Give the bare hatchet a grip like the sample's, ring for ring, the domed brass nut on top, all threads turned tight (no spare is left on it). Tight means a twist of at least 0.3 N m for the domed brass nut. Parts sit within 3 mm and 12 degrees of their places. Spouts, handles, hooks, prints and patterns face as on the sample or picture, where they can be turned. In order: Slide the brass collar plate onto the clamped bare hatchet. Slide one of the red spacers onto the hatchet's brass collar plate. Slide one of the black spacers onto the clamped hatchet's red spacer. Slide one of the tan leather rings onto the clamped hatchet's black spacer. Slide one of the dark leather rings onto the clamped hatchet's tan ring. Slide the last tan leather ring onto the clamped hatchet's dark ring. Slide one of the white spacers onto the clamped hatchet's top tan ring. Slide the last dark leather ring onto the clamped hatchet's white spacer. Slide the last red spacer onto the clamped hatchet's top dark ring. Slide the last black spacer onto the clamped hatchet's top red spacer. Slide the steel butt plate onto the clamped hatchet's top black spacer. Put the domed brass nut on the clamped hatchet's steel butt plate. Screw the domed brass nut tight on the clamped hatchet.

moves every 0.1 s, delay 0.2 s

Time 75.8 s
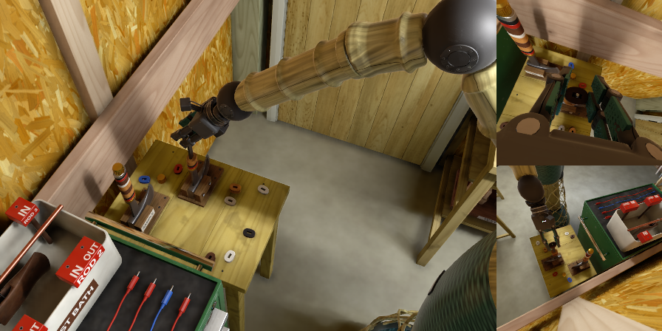C556 R460733436441577524539501592034e578612385

R500530499
R501522499500500500500
R501514499
R501507499
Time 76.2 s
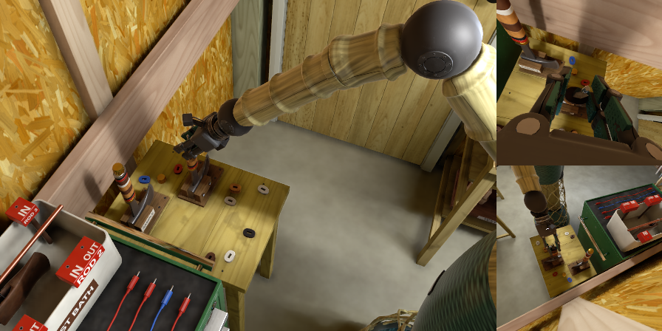C556 R460747436442578524539501592034e572618389

R501503499
hold
hold
R501500499500500500514
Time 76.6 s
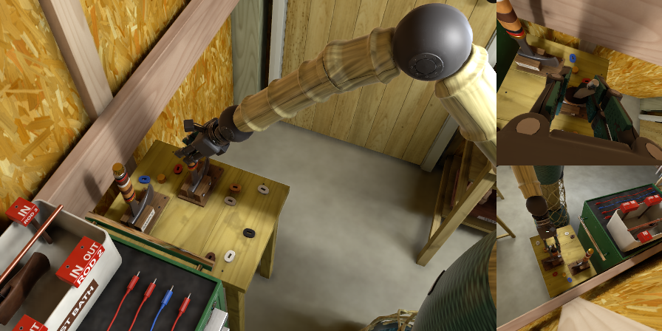C556 R460749436441577524539501592034e571619389

hold
hold
hold
hold
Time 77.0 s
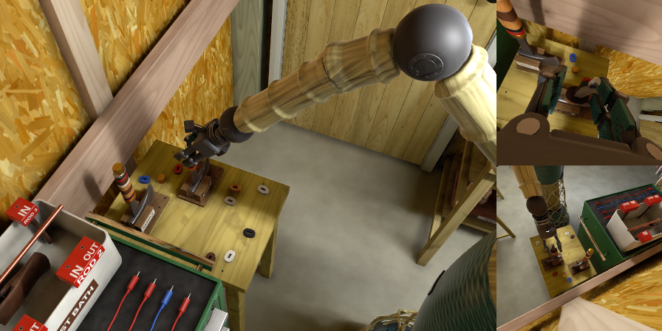C556 R461750436441577524539501592049e571619389

R504503499500499499500
R510509496
R518517494500497500500
R525524492500496500500e511502532
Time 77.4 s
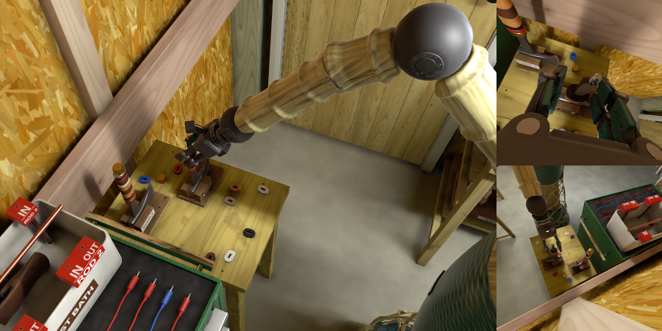C556 R463751435442578524538500592049e572619390

R531530494499496499500e513506542
R533534496499496499486e512511546
R530537499500496499500e510516547
R528538504500497499500e507521544
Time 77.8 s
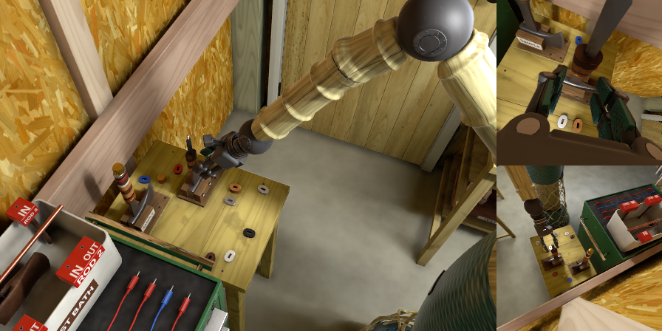C556 R475764432441578520533501594044e577622406

R525538508499498499500
R522536510499498499500
R517528510
R512519507
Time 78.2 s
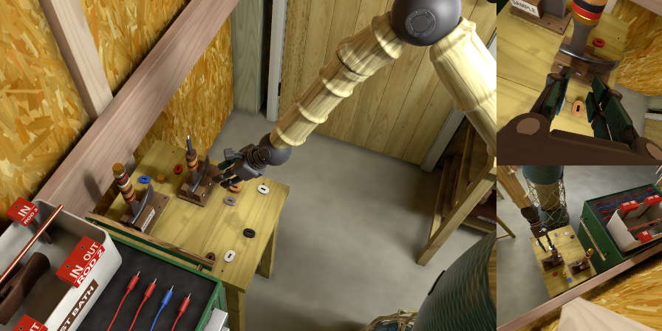C556 R486781435441579518529500596035e580632425

R507510503
hold
hold
R499507500500499500500
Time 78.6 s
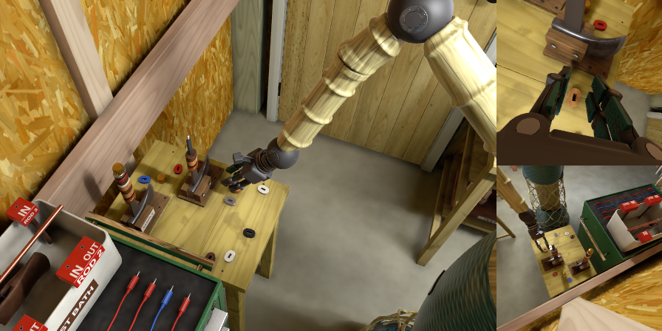C556 R490786437442579517529500596035e581636431

R499516500500498500500
R499520500500498500500
R500518500
R500511499
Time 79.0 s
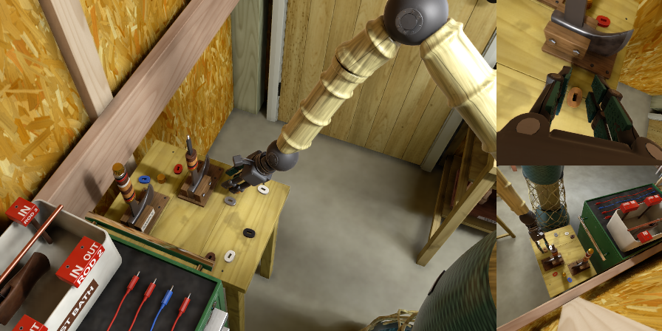C556 R489792438441579516527500596035e580641434

hold
R500500500
R500500500500500500486
hold
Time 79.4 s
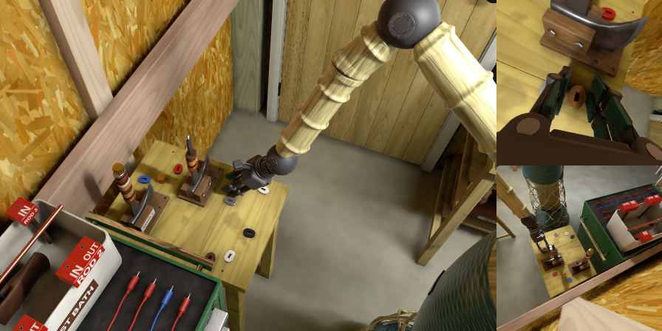C556 R489795437441579516527500596035e580644436

hold
hold
hold
R500499500500500500494
hold
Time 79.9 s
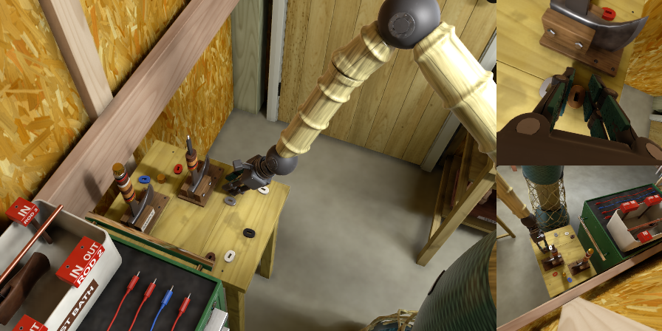C556 R489795437441579516527500596025e579644436

hold
hold
R499491499500498500500
R499481499500495500500e509485497
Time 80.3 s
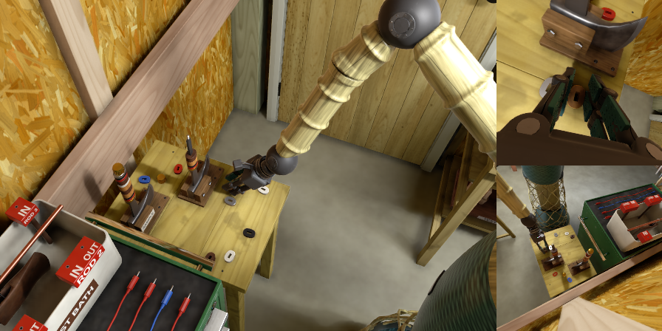C556 R489795437441579516527500596025e580644436

R498471499500490500500e517481501
R496465498500485500500e526481509
R495463498500483500500e530484514
R495464498500483500500
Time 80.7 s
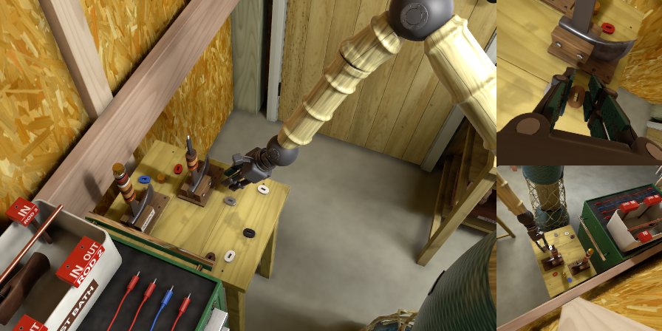C556 R488784437439579508513500599025e587637437

R494464498500482500500
R494464497499482500500
R495464498499482500500
R494464498500482500500
